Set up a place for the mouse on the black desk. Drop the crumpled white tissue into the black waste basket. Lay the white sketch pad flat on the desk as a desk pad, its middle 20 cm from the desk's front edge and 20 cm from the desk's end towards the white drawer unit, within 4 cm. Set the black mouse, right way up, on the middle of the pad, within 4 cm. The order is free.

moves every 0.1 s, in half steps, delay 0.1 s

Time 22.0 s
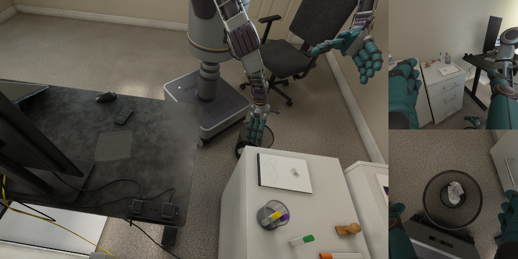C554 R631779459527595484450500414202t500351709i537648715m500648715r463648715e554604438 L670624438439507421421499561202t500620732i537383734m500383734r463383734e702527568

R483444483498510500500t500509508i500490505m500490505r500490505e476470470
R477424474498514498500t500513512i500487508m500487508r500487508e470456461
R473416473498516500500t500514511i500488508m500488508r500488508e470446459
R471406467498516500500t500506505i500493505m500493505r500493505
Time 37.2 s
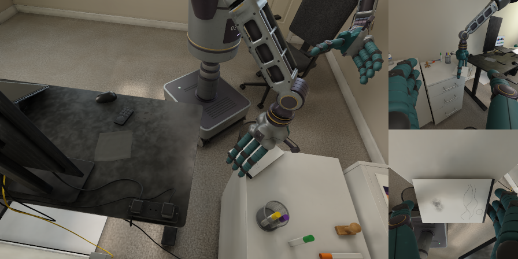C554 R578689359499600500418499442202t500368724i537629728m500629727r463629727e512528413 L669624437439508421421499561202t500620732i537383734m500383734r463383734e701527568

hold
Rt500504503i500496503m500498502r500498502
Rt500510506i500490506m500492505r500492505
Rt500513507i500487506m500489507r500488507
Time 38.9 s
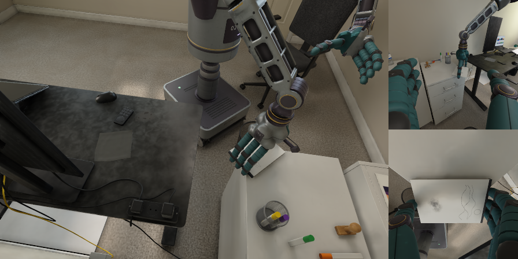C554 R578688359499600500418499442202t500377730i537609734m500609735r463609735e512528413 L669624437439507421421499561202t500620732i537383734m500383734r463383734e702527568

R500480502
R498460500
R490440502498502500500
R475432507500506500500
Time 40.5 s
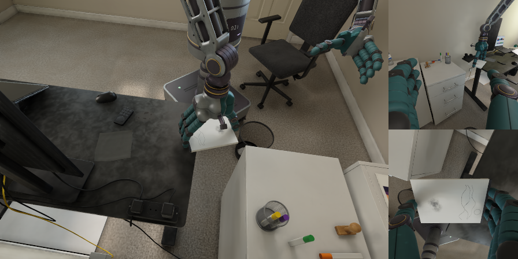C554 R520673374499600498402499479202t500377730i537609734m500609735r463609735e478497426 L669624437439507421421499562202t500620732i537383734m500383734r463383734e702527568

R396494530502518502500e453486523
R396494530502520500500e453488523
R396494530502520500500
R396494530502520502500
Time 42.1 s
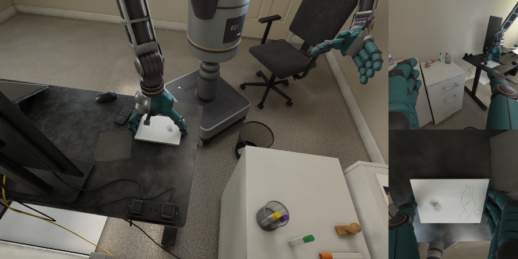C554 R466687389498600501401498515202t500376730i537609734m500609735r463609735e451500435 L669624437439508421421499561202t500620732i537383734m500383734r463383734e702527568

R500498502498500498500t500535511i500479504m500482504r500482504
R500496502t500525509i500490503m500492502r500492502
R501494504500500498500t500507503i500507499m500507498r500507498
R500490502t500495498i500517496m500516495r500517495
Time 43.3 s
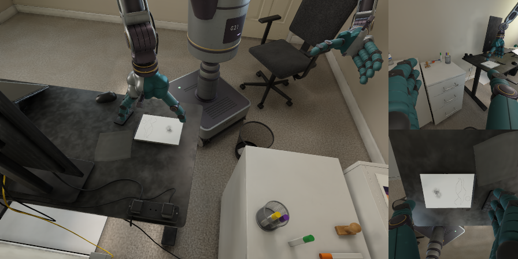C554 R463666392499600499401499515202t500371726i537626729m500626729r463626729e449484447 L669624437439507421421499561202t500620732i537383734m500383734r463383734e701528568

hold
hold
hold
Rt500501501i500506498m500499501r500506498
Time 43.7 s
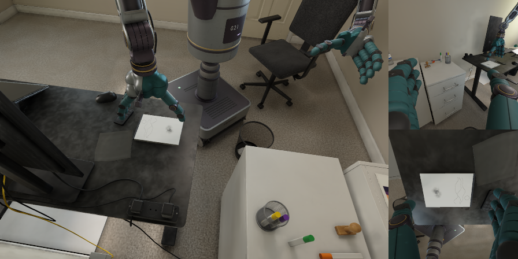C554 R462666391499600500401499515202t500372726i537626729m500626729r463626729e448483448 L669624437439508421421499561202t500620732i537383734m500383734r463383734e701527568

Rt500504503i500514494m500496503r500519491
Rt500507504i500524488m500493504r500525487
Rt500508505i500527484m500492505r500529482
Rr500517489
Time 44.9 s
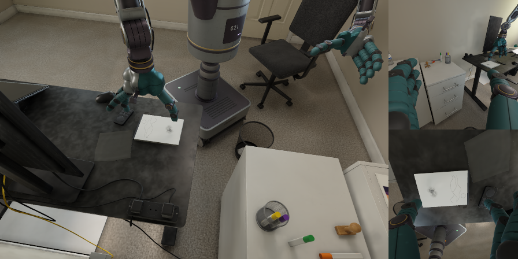C554 R457666395497600498403498523188t500390733i537664706m500606735r463664707e449481449 L669624437439508421421499561202t500620732i537383734m500383734r463383734e701527568

R436492552493530507500t500507499m500490499
R433494553493532507500t500507500m500488500
R431494556493534507500t500507500m500488500
R433492555493534507500t500507500m500487500
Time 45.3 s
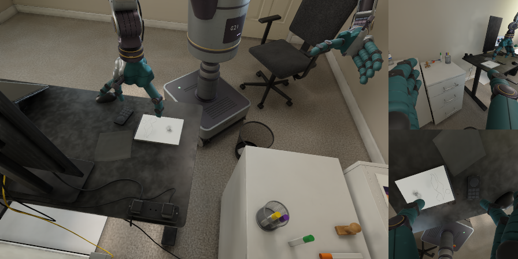C554 R443665406492599493411496546165t500399732i537664706m500593734r463664706e451475452 L669624437439507421421499561202t500620732i537383734m500383734r463383734e701527568

R433492555493534507500t500508500m500488500
R433494553494532509500t500508500m500488500
R431494554496532509500t500508499m500487500
R431492554496534509500t500509499m500488500
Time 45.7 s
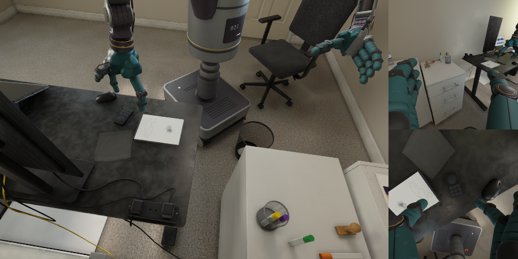C554 R429665417487599490425497567141t500408732i537664706m500577734r463664706e458472451 L669624437439508421421499561202t500620732i537383734m500383734r463383734e701527568

R429492554494534511500t500510500m500488500e569514455
R430492552494534511500t500510500m500488500e559520455
R428492550494534511500t500510500m500488500e542522462
R433496553496532511500t500511500m500495500
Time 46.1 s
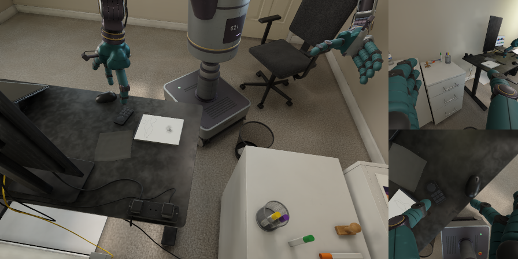C554 R413664429479597489446498584115t500419732i537664706m500562734r463664706e466473446 L669624437439508421421499561202t500620732i537383734m500383734r463383734e701527568

R435502553496530509500t500511500m500495500
R441508545496528509500t500510500
R461528532497520507500t500511500
R483540515499510504500t500512500
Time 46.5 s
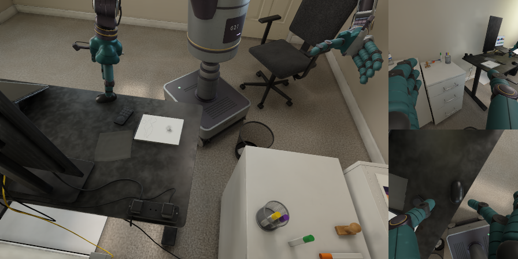C554 R400665439472596490466500594097t500431732i537664706m500556734r463664706e466478442 L669624437439508421421499561202t500620732i537383734m500383734r463383734e701527568

R495530507t500502500i500499501m500495500r500499501
Rt500510499i500495505m500481497r500493506
R502498502t500504500i500501500m500501500r500501500
Rt500509499i500498502m500494499r500498501
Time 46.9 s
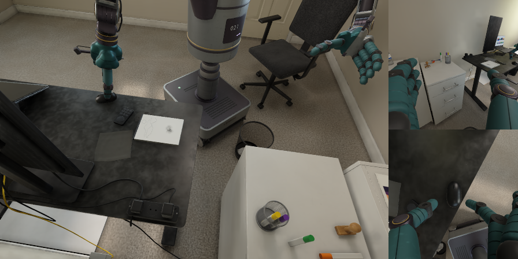C554 R399671440471595490468500595077t500440732i537662708m500545733r463661709e467486436 L669624437439508421421499561202t500620732i537383734m500383734r463383734e701527568

R498500502t500501500i500502498m500507501r500504497
R499518504m500501500r500502498
R499538504500500502500t500502501m500504501
R497554505
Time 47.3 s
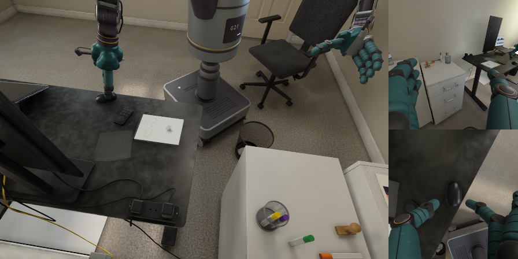C554 R399674440471595491468499595078t500443731i537664707m500550734r463663708e467488434 L669624437439508421421499561202t500620732i537383734m500383734r463383734e701527568

R497554505500498502500r500506495e506568464
R497546507t500501500r500506494e501556473
R499532504r500506494e506542479
R501514504e508524486
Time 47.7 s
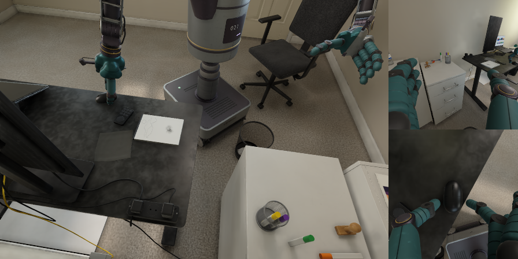C554 R398685440470595491467499594077t500446732i537664707m500551734r463661709e467501427 L669624437439508421421499561202t500620732i537383734m500383734r463383734e701527568

Rr500504496e509512492
Rr500504496
Rr500504496
Rt500502500m500497500r500506495
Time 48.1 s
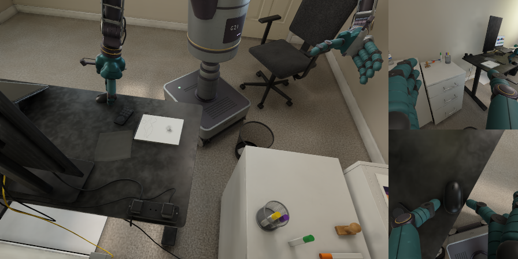C554 R398686440470595489467500594077t500446732i537664707m500551734r463658712e467504426 L669624437439507421421499561202t500620732i537383734m500383734r463383734e701528568

Rt500508500m500492500
Rt500512500m500488500
Rm500488500
Rt500512500m500488500
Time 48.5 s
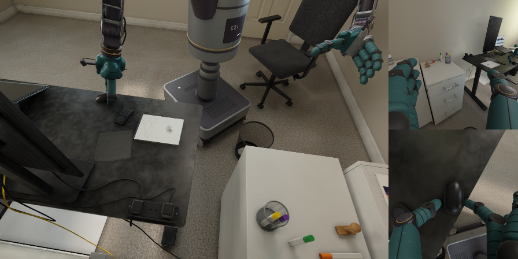C554 R398685440470595489467501594067t500449732i537664707m500544734r463662709e467504426 L669624437439508421421499561202t500620732i537383734m500383734r463383734e701527568

R501504504t500512500m500501500
Rt500504499i500499501m500492498r500501499
Ri500496504r500499501
Ri500494505r500498502
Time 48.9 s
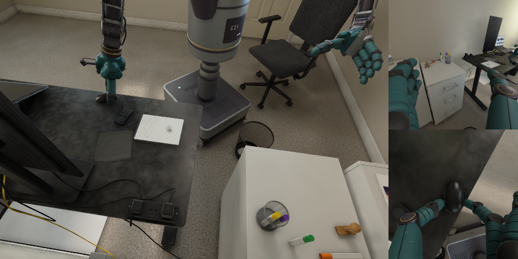C554 R398685440470595490467500594053t500458732i537664707m500540735r463662708e468503426 L669624437439507421421499561202t500620732i537383734m500383734r463383734e701527568

Rt500503499i500494505m500492498r500497502
R501504504t500505499m500492498r500497502
Rt500506499i500495504m500491498r500497502
Ri500494505m500490498r500493505
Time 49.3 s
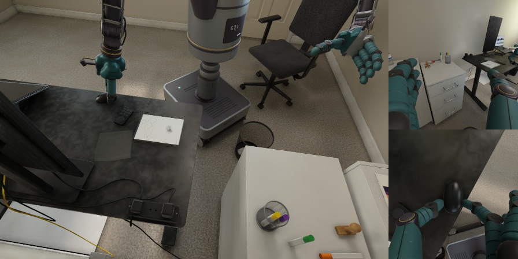C554 R398686440470595490467500594051t500458731i537658712m500537734r463658712e468504426 L669624437439507421421499561202t500620732i537383734m500383734r463383734e701527568

R501500504t500507499i500494505m500489498r500492506
R501482504
R503460504t500509499m500488497r500496503
R513438494t500510498m500487496r500497502
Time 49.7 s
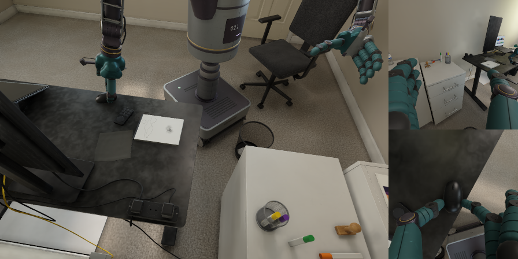C554 R398684441470595490467499594046t500460731i537651717m500534734r463651717e468502427 L669624437439508421421499561202t500620732i537383734m500383734r463383734e701528568

R530430484502498500500t500509499m500491498r500497502
R557446467t500507499i500499500m500491498r500497502
R577470453502496498500t500496502i500513489m500508504r500516488
R557490465t500496503r500515488
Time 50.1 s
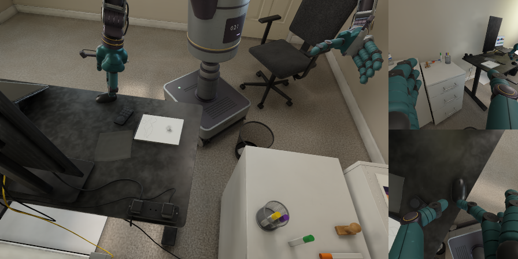C554 R407672435471595490466499594022t500470729i537650718m500521730r463648719e474488432 L669624437439507421421499561202t500620732i537383734m500383734r463383734e701528568

Rt500496502r500513489
hold
R497496505r500502498
L501498504
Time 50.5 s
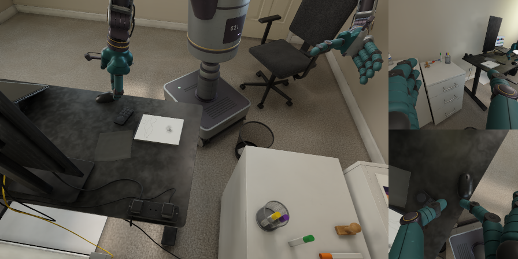C554 R411671432471595491465498594037t500465732i537663707m500531735r463664706e480486431 L669624437439507421421499562202t500620732i537383734m500383734r463383734e701527568

R502496502
R500496502t500499500m500502500 L500498502
R495498505502500498500t500493500m500507500
R488498510503500493500t500488500m500512500
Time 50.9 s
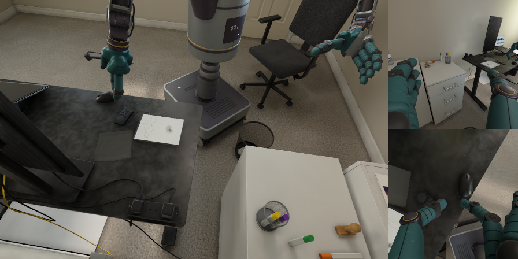C554 R411671432471595491465498594038t500465732i537664707m500532735r463664706e479486432 L669624437439507421421499561202t500620732i537383734m500383734r463383734e701528568

R482498513502502489500t500484500m500516500
R480496514502502489500t500484500m500515500
R482496512502500489500t500489500
R486498511502500489500
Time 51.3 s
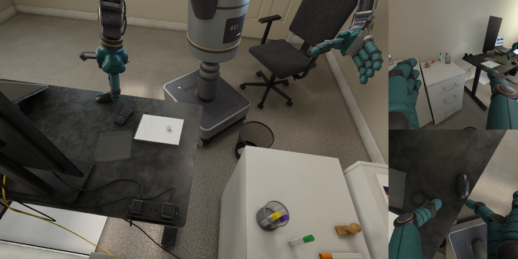C554 R408672434477597493466498594073t500448732i537664707m500550735r463664706e466483438 L669624437439507421421499561202t500620732i537383734m500383734r463383734e702528568

R488500512502502489500m500502500 L500496502
R489498508501502492500
R487492506499500492500
R489496508501500492500
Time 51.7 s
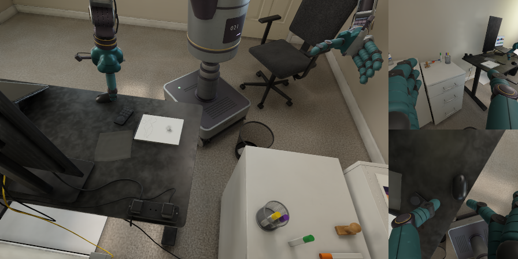C554 R405672436482598496466498594079t500445732i537664707m500552735r463664706e451480449 L669624437439507421421499562202t500620732i537383734m500383734r463383734e702528568

R488498510501500492500
R490498510501500492500
R487498508499500492500
R484504511500502490500
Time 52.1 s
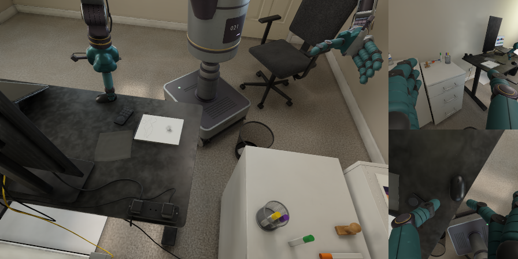C554 R403672437486599498466497594079t500445732i537664707m500553735r463664706e436479462 L669624437439507421421499562202t500620732i537383734m500383734r463383734e702528568

R482508513500502488500
R480508514500502488500
R484512513500502488500
R489526508
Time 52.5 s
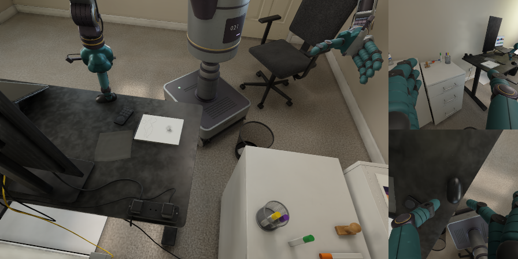C554 R399674440493600500468498595079t500445732i537664707m500553735r463664706e423482474 L669624437439507421421499562202t500620732i537383734m500383734r463383734e702528568

R493542507499500494500
R499544504
R498536502
R502526502e503522473
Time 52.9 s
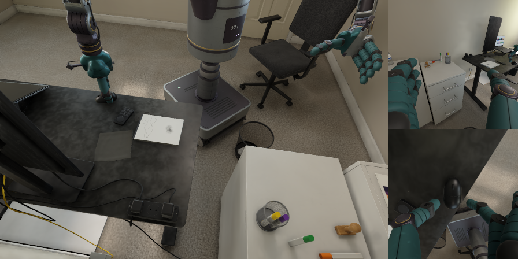C554 R398683440497600501468498595080t500445732i537664707m500553735r463664706e415491478 L669624437439508421421499562202t500620732i537383734m500383734r463383734e702528568

R502518502e507516474
R501508504
hold
hold
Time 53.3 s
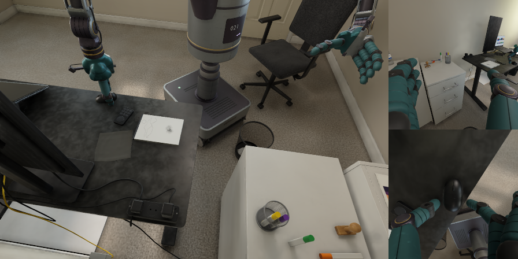C554 R398686440497600499468500595079t500445731i537664707m500553735r463664706e414494475 L669624437439508421421499561202t500620732i537383734m500383734r463383734e701528568

hold
R503500504t500502501m500497500
R507498505t500508501m500491500
R507500505t500511500m500488500
R503502506t500512500m500488500
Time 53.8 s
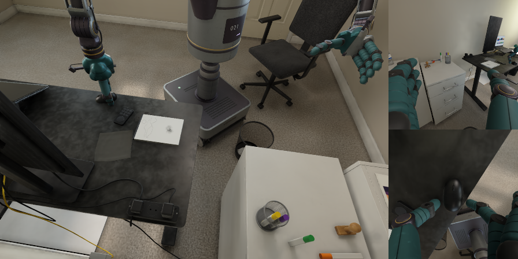C554 R398686440497600499468500595075t500447732i537664707m500550735r463664706e415494475 L669624437439508421421499561202t500620732i537383734m500383734r463383734e701528568

Rt500513500m500499500
R501504504t500513500
Rt500504499i500499501m500490498r500499501
Rt500512496i500492506m500472492r500495505
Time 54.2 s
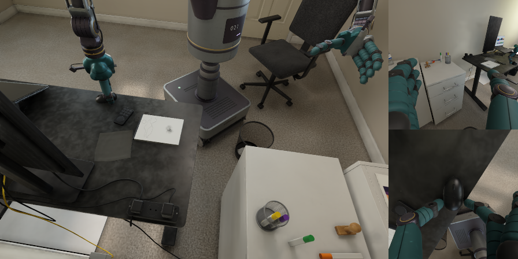C554 R399686440497600498468501595060t500458732i537664707m500546735r463664706e415494475 L669624437439507421421499561202t500620732i537383734m500383734r463383734e701528568

Rt500521492i500490508m500456485r500491508
Rt500524491i500490508m500454482r500490508
Rt500524492i500490508m500454482r500490508
Ri500490507m500455483r500490507
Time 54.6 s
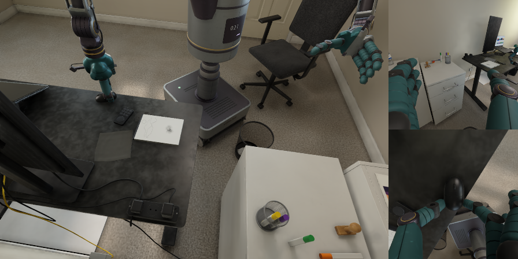C554 R398686442497600499468500595049t500463730i537655714m500540734r463656713e415494475 L669624438439507421421499561202t500620732i537383734m500383734r463383734e701528568

Ri500489507r500489507
Rt500522493i500489507r500489507
R502500498i500489506r500489507
R500500502i500489506m500454482r500489506
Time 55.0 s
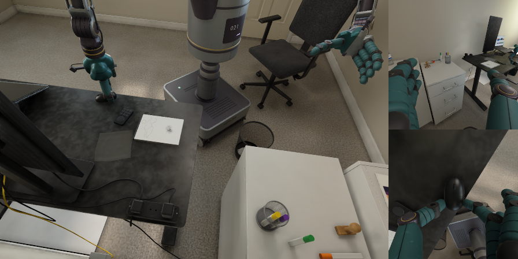C554 R398686441497600500468499595048t500464730i537642723m500541734r463643722e415494474 L669624437439508421421499561202t500620732i537383734m500383734r463383734e701528568

R498498509i500489506r500489506
R498494509i500490505r500489505
R499490506t500523492m500456483r500491504
R502480502
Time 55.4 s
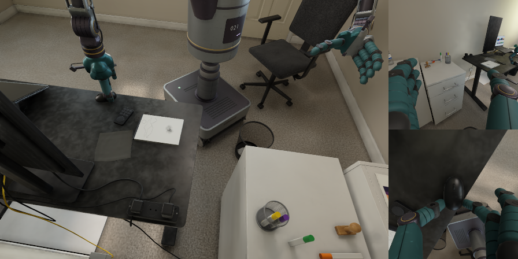C554 R398686442497600499468499595048t500463730i537628731m500539734r463630729e415493475 L669624437439508421421499561202t500620732i537383734m500383734r463383734e701528568

R502468502
R504456499
R511448494
R531454482500498500500
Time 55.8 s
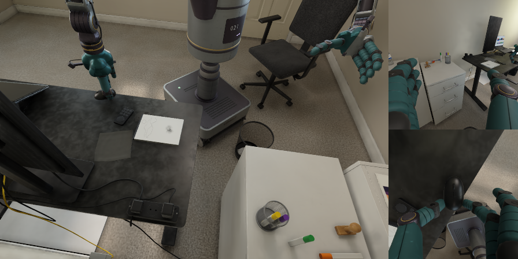C554 R398681442496600500468499595048t500463730i537625732m500539734r463625732e416489477 L669624437439508421421499561202t500620732i537383734m500383734r463383734e701528568

R551464468
R571480456502496500500
R584492448502494502500
R591498442
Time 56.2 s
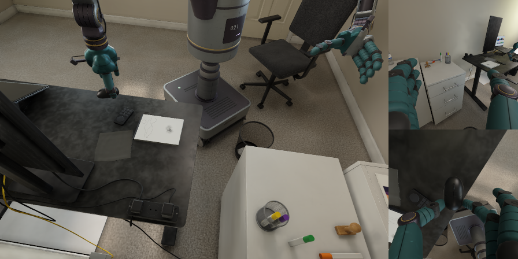C554 R408673435496600499466499594048t500463730i537625732m500539734r463624732e423482474 L669624437439507421421499561202t500620732i537383734m500383734r463383734e702528568

R593494440500496502500e568496426
R593494442500494502500
R593494442500494502500
R591496442500494502500
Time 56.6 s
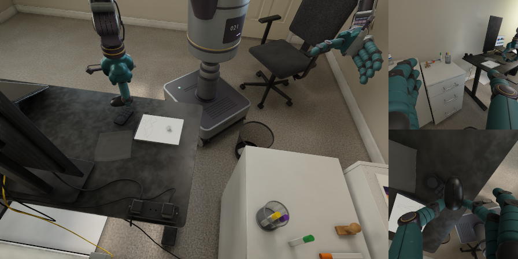C554 R428674422495600500463498593048t500463730i537625732m500539734r463624732e436481459 L669624437439508421421499561202t500620732i537383734m500383734r463383734e701527568

R591496442500494502500
R593496442500494502500
R593496442500494502500
R591494442
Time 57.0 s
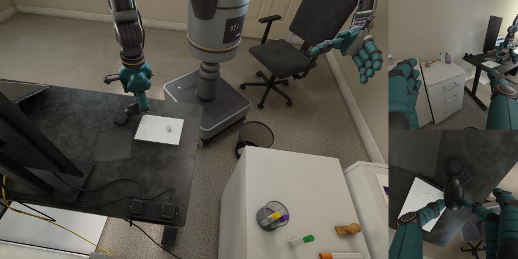C554 R447674409493600500459497591048t500463730i537625732m500539734r463624732e449482448 L669624437439508421421499561202t500620732i537383734m500383734r463383734e702527568

R587496445498496500500
R580500451498494500500
R569506457
R549522470498496500500
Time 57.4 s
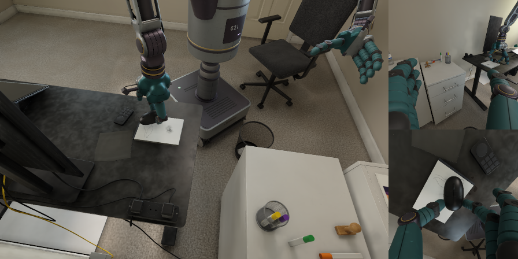C554 R466674397492600501457496590048t500463730i537625732m500539734r463624732e458485440 L669624437439508421421499561202t500620732i537383734m500383734r463383734e702527568

R528538485
R511538496
R502528500
R498512502
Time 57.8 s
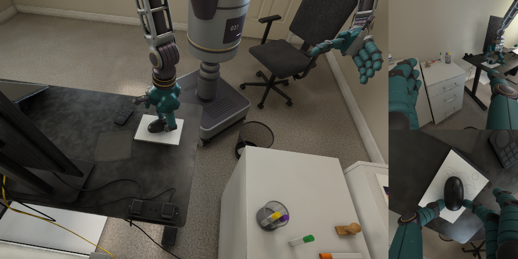C554 R474681392492600501455495589048t500463730i537625732m500539734r463624732e463492433 L669624437439508421421499561202t500620732i537383734m500383734r463383734e702527568

hold
hold
R500500502
R500500502502500502500t500518495m500467489
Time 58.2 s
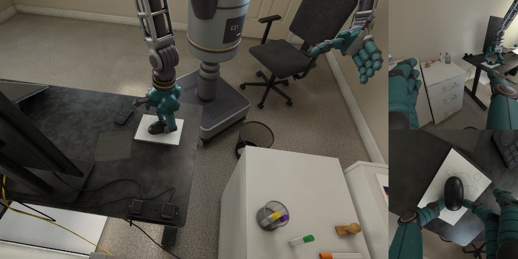C554 R473683392492600500455497589048t500463730i537625732m500539734r463624732e464493433 L669624438439508421421499561202t500620732i537383734m500383734r463383734e702527568

Rt500506498m500488497
R501498504t500499500m500501500
Rt500498500
R500494502t500498500m500501500
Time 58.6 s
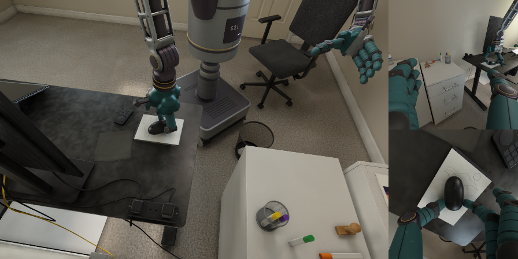C554 R473683392492600500455496589050t500462730i537625732m500540735r463624732e464493433 L669624437439508421421499561202t500620732i537383734m500383734r463383734e702527568

R500478502t500497500m500501499
R498458502t500493501i500507497m500505500r500507497
R499438506498500500500t500487501i500521489m500511500r500523488
R502426512496498503500t500484501i500526485m500513500r500527485e516442530
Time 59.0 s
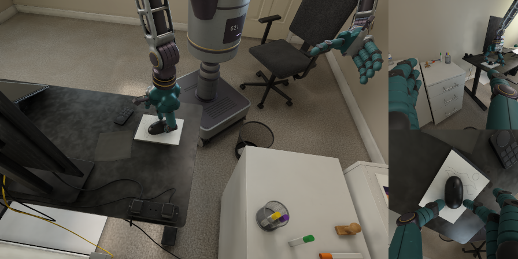C554 R473679392492600500455496589055t500459730i537626731m500543734r463625731e463490435 L669624437439508421421499561202t500620732i537383734m500383734r463383734e701527568

R506416523494494509500t500487501i500523485r500525484
R510408535492490514500i500519486r500518487
R512410543489486516500i500513490r500512490
R512418545489486518500i500508493
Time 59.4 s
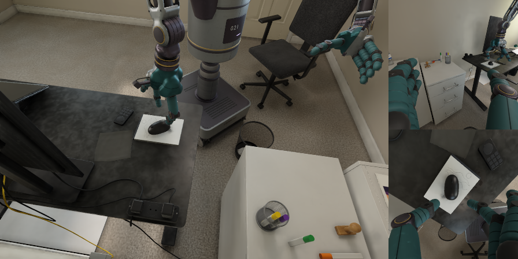C554 R474662396487599494451498587083t500444732i537656714m500555734r463657713e471474443 L669624437439507421421499561202t500620732i537383734m500383734r463383734e702527568

R510432543491488518500r500503497
R508446533493492516500i500502498r500502498
R502470520496496509500t500499500i500505495
hold
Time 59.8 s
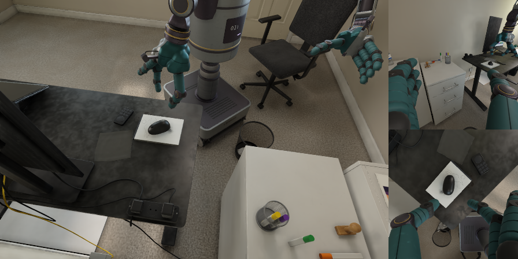C554 R477647404477596484443501582084t500443732i537660711m500555734r463663707e480459454 L669624438439507421421499561202t500620732i537383734m500383734r463383734e702528568

hold
Ri500505495
hold
R501496504
